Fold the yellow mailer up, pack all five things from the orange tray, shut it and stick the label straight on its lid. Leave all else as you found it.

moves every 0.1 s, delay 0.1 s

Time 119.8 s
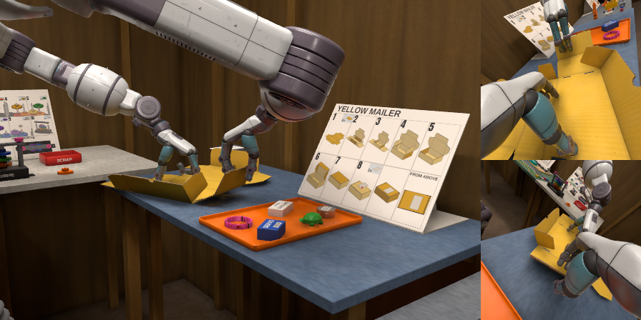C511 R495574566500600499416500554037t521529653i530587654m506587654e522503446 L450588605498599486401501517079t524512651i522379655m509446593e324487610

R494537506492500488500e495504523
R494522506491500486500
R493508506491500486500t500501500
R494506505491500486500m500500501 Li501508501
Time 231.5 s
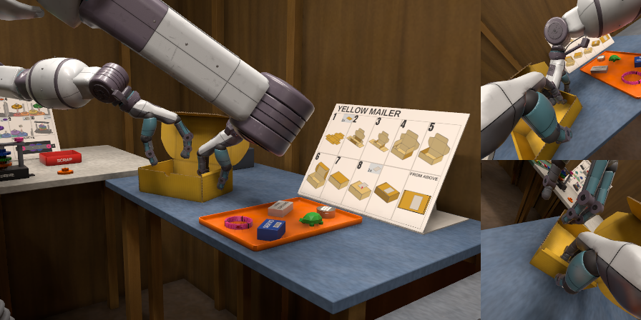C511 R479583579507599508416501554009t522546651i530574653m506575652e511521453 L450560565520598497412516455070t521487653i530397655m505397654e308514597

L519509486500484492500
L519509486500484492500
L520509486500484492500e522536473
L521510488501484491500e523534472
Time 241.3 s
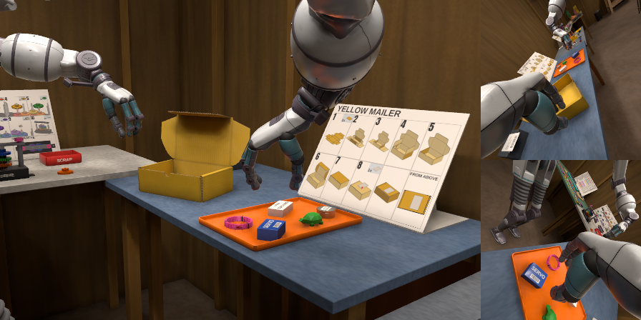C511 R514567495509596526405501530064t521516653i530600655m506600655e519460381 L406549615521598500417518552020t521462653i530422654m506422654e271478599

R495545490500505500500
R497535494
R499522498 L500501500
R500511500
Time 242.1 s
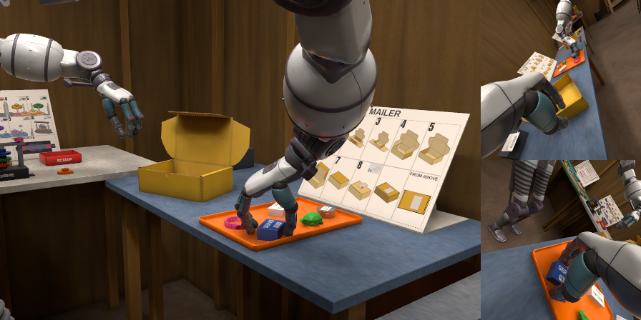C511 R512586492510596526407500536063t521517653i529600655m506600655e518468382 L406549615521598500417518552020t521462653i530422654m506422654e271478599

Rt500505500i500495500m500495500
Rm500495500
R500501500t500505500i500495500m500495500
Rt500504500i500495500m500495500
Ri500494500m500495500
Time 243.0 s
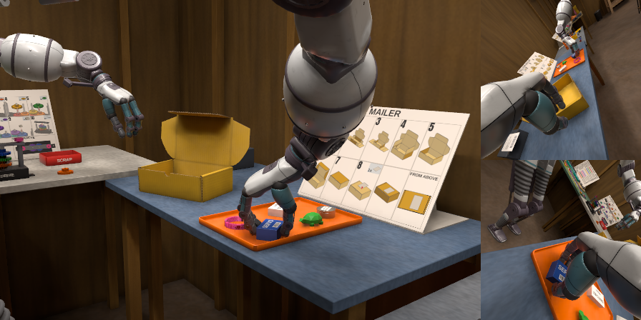C511 R512586492510596526407500536045t521524653i530590655m506589655e518469382 L406549615521598500417518552020t521462653i530422654m506422654e271478599

Ri500493500
Rt500503499i500497499m500498499
Rt501510499i500495499m500496499
Rt501516498i500493498m500495499
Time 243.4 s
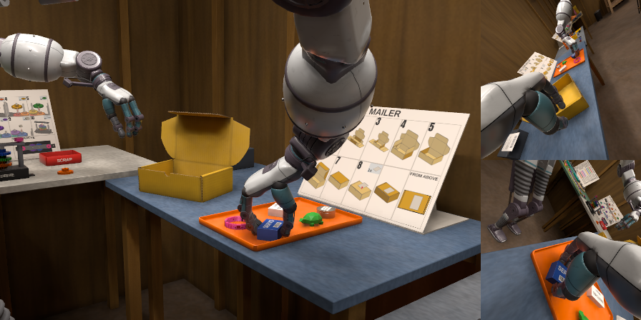C511 R512586492510596526407500536044t521523653i530586655m506588655e518469382 L406549615521598500417518552020t521462653i530422654m506422654e271478599

Rt501516498i500491498m500495499
R500498500i500490498m500494499
R500480500
R500460501t500513498i500491498
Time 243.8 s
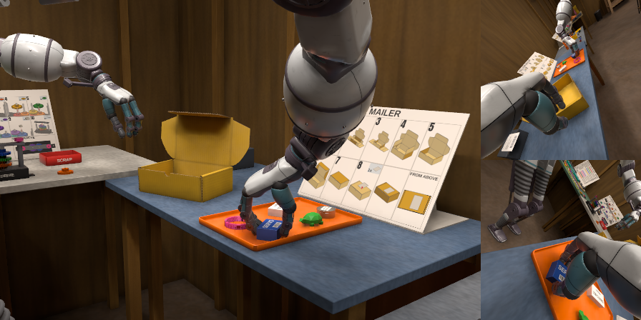C511 R512585492510596525407500536041t522525653i530587655m506587655e519466382 L406549615521598500417518552020t521462653i530422654m506422654e271478599

R500449502t500511498i500492498m500495498
R497450505t500513498
R492461519501501500500t501515497i500491498m500494498
R487475533501502500500t501516497i500491498
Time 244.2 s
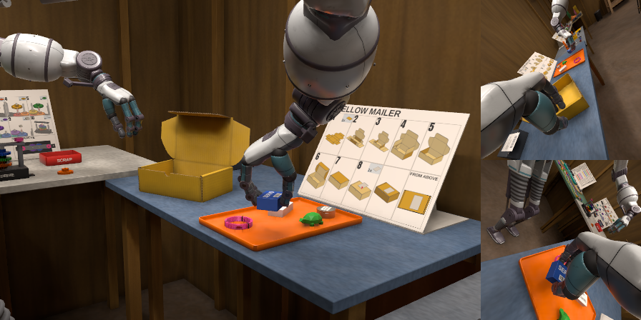C511 R512566493511596525407501536041t521525653i530586655m506587655e518454380 L406549615521598500417518552020t521462653i530422654m506422654e271478599

R483489543500503501500
R483496547501503500500e505548520
R481499548501503500500e505549525
R481498548e504548528
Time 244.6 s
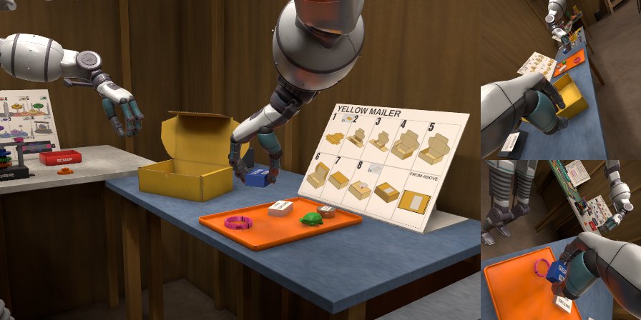C511 R504560512512596526408501540041t522525653i530586655m506587655e520473387 L407549615521598500417517552020t521462653i530422654m506422654e271478599

R480499547501502500500e503545533
R480499548501503500500
R481499547501503499500
R481500547501503499500
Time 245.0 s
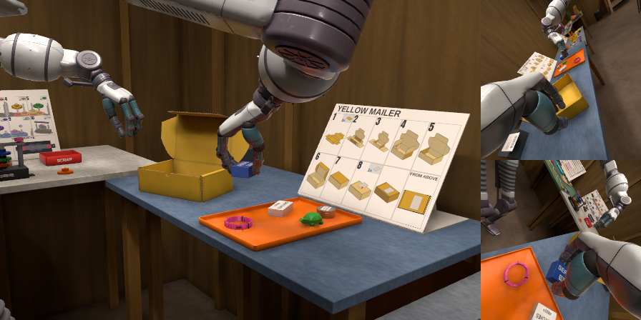C511 R496559533512596525410500543041t522525653i530586655m506587655e521492403 L406549615521598500417517552020t521462653i530422654m506422654e271478599

R481499547501503500500
R480499547501503500500
R480499547501503499500 L500500500
R480499547501503499500
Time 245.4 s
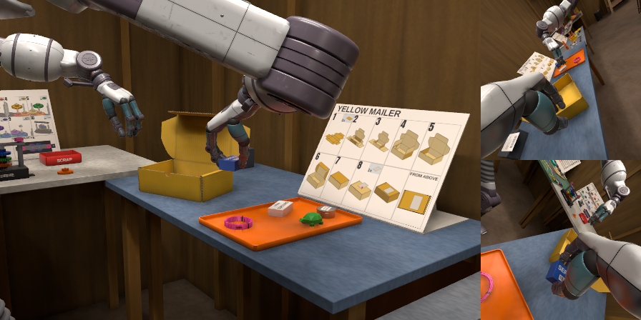C511 R488559553514596525412500547041t522525653i530586655m506587655e520506422 L406549615521598500417517552020t521462653i530422654m506422654e271478599

R477500545501503500500
R474500543501503500500
R470501540e491516541
R465502536501502499500e490515539
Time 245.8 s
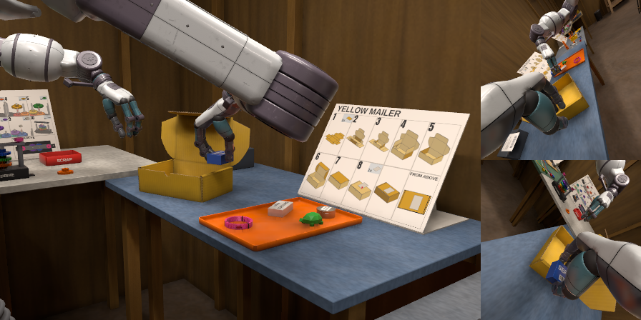C511 R479559570515596525414500550041t522525653i530586655m506587655e517513437 L407549615521598500417517552020t521462653i530422654m506422654e271478599

R462503533502503499500
R460503531502503500500
R459503530501502500500
R459504529
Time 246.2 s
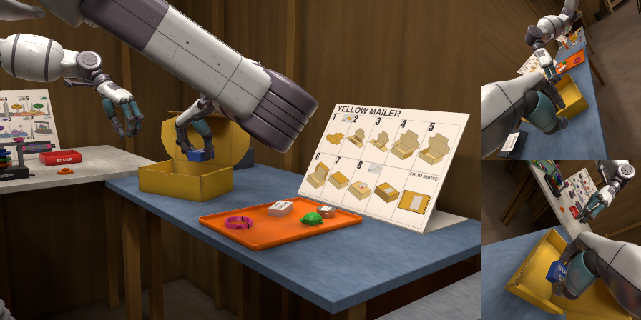C511 R461561587517595525416500554041t522525653i530586655m506587655e509522458 L406549615521598500417518552020t521462653i530422654m506422654e271478599

R462508527501501500500
R467512523
R480508513
hold
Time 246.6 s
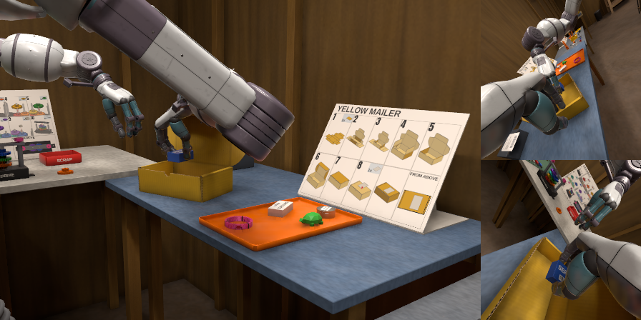C511 R447564597517595525417500555041t522525653i530586655m506587655e503526469 L406549615521598500417518552020t521462653i530422654m506422654e271478599

hold
R501501498
hold
hold
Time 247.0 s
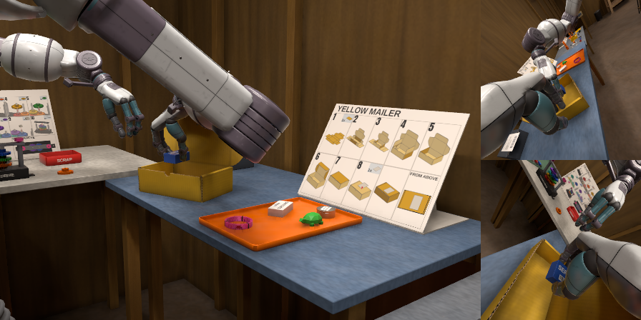C511 R446565598517595526416500555041t522525653i530586655m506587655e502527470 L407549615521598500417518552020t521462653i530422654m506422654e271478599

R503516506
R507532511500499500500
R508541511
R509537511
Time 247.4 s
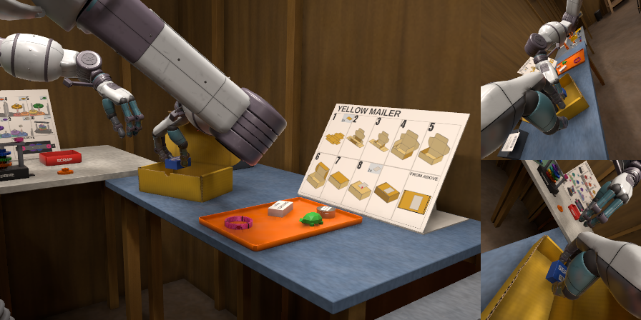C511 R447574601517595526416500554041t522525653i530586655m506587655e499530471 L406549615521598500417518552020t521462653i530422654m506422654e271478599

R505529506
R501519501
R500511499
R500507499t500511498i500493499m500496499
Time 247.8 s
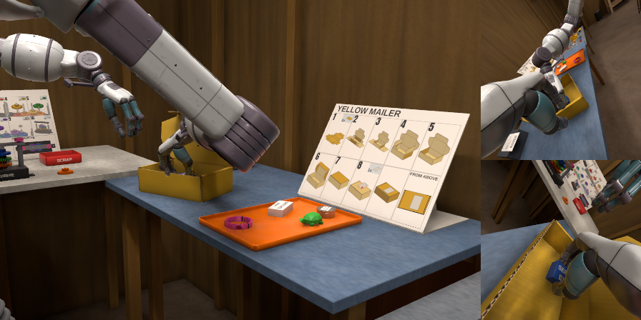C511 R449584603517595526416500554041t522525653i530586655m506587655e497532471 L407549615521598500417518552020t521462653i530422654m506422654e271478599

R500504500t500504500i500498500m500498500
Rt500499500i500501500m500501500
hold
Rt500499500i500501500
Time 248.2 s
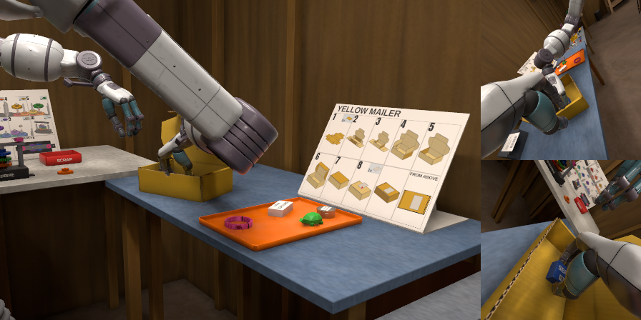C511 R449586603517595526416500554045t521523653i530588655m506588655e496533471 L406549615521598500417518552020t521462653i530422654m506422654e271478599

Ri500501500m500501500
Rt500497500i500503500m500503500
Rt500495500i500508500m500507500
Rt500496500i500509500
Rt500499500i500508500
Rt500502500m500503500
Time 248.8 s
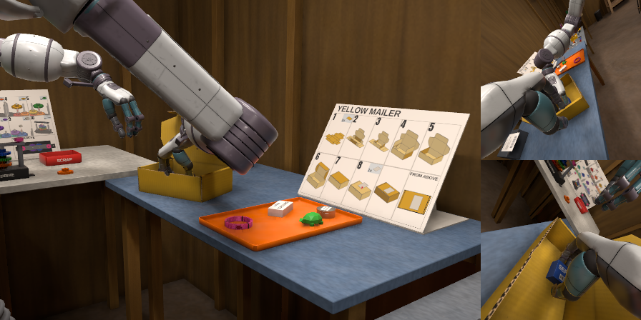C511 R449586603517595526416500554056t521519653i530595655m506594655e496533470 L407549615521598500417518552020t521462653i530422654m506422654e271478599

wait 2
Ri500499500
Ri500498500m500500499
Ri500497500
hold
R500498500i500498500
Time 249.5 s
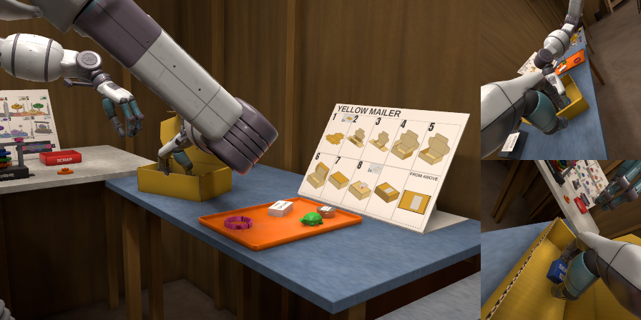C511 R449586603517595526416500554054t521521653i530596655m506595654e496533470 L406549615521598500417518552020t521462653i530422654m506422654e271478599

R499486499i500498499m501500500
R498472497i500499500
R496466493
R493468489m500499501
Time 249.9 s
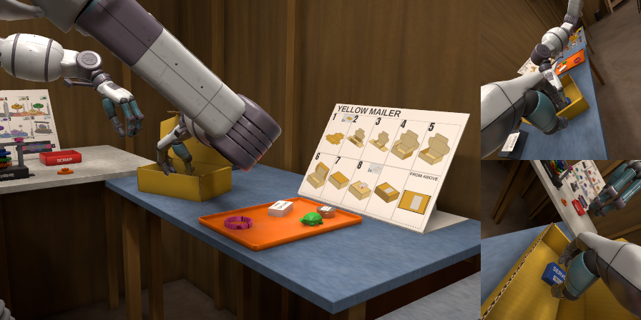C511 R448577602517595526416500554054t521521653i530594655m507595654e499530470 L406549615521598500417518552020t521462653i530422654m506422654e271478599

R492470487
R496471486
R513479480m499500500
R531489472499499500500
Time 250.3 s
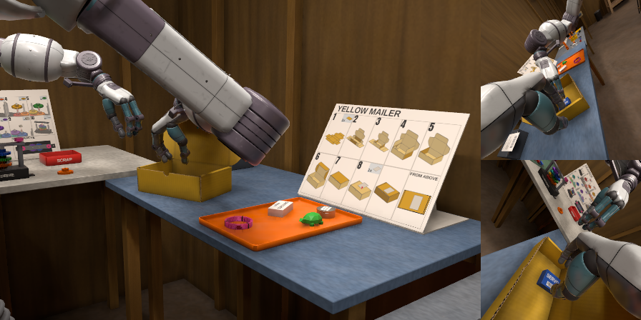C511 R446565596517595527416500554053t521521653i530594655m506595655e502528468 L406549615521598500417518552020t521462653i530422654m506422654e271478599

R542494468
R543494468t500499500i500502500m500501500
R542495468498499501500t500497500i500504500m500504500
R543495469497498501500e519477466
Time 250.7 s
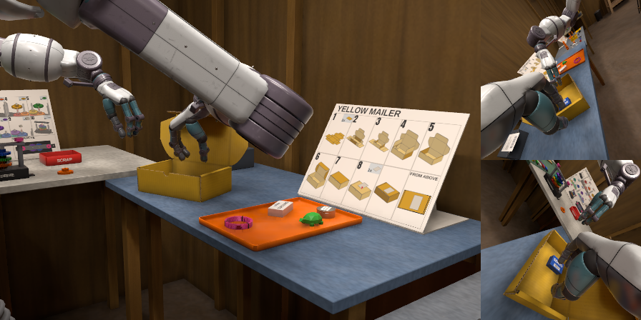C511 R464562582517595526415500553054t521521653i530595655m506595655e510522453 L407549615521598500417518552020t521462653i530422654m506422654e271478599

R543495470497498502500
R543495470497498502500
R544496469496498501500t500499500
R544496469496497501500
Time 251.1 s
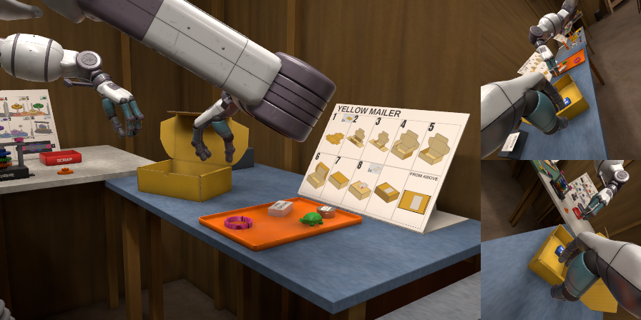C511 R482560569514596523414500551060t521518653i530598655m506599655e517512438 L406549615521598500417518552020t521462653i530422654m506422654e271478599

R543496470497497502500
R544497470497498502500
R544497470497498501500
R544497470497498501500
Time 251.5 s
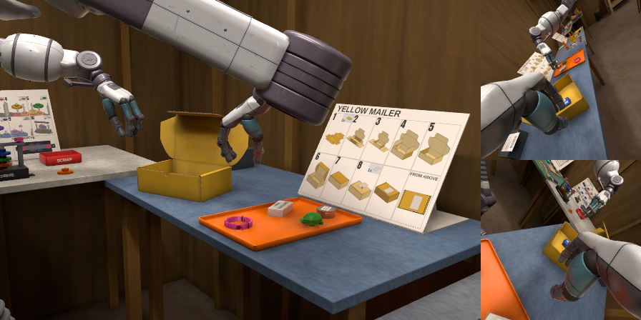C511 R503558554510597520412500547060t521518653i530598655m506599655e521503424 L406549615521598500417518552020t521462653i530422654m506422654e271478599

R543497470496498501500
R542498471496498501500e505483485
R538506475497498501500
R531514480497498501500
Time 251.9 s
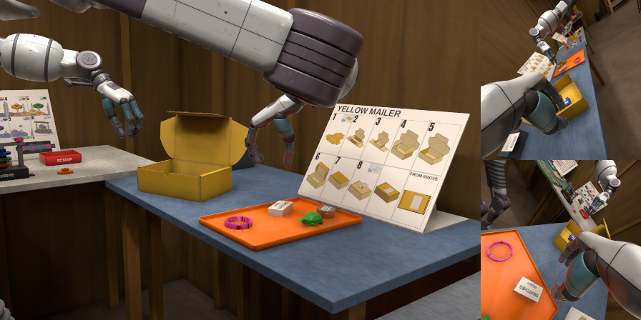C511 R519557543508598516410500544060t521518653i530598655m506599655e523498418 L406549615521598500417518552020t521462653i530422654m506422654e271478599

R517512489
hold
hold
hold
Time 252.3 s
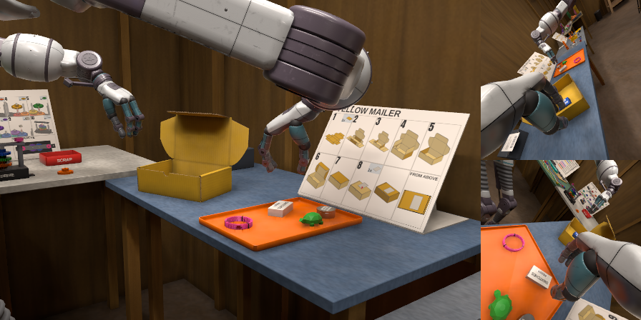C511 R525561539507599514410500543060t521518653i530598655m506599655e523497416 L407549615521598500417518552020t521462653i530422654m506422654e271478599

R494520494t500501500i500499500m500499500
R490540489500501500500
R490550489500502500500
R494546493e494512497
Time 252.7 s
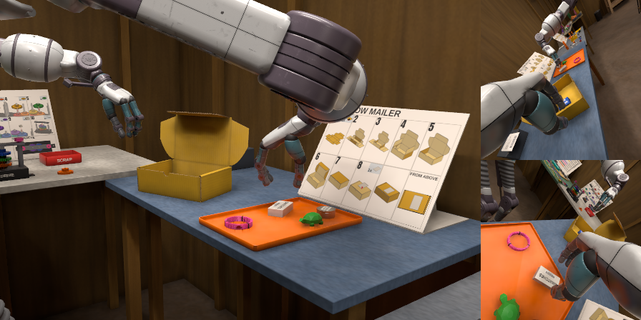C511 R522572536507599514410500544059t521518653i530598655m506598655e521499414 L406550615521598500417518552020t521462653i530422654m506422654e271478599

R496535496
R498522499
R500512500
R500507500
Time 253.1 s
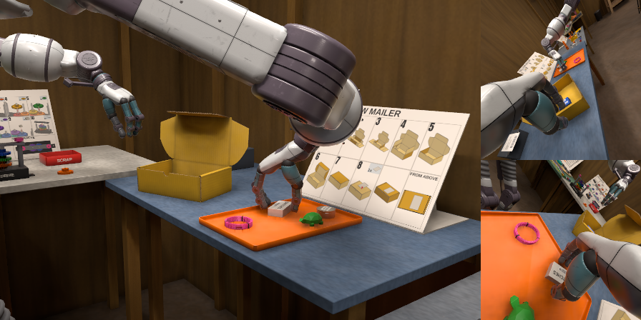C511 R521586534508599514410501544059t521518653i530597655m506598655e519504414 L406549615521598500417518552020t521462653i530422654m506422654e271478599

R500503500
hold
hold
Rt500502500i500498500m500498500
Rt500505500i500495500m500494500
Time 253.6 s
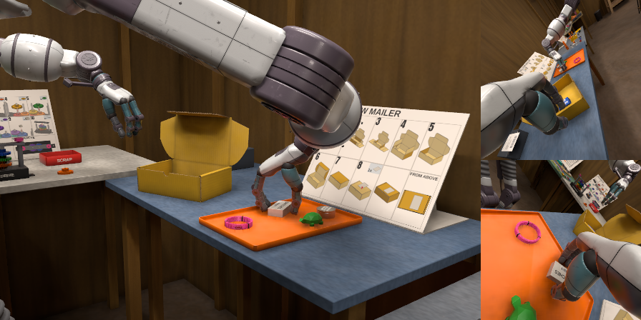C511 R521586534507599514410500544059t521518653i530597655m506598655e519505414 L406549615521598500417518552020t521462653i530422654m506422654e271478599

hold
Rt500505500i500495500m500494500
Rt500504500i500495500m500494500
Rt500504500i500495500m500494500
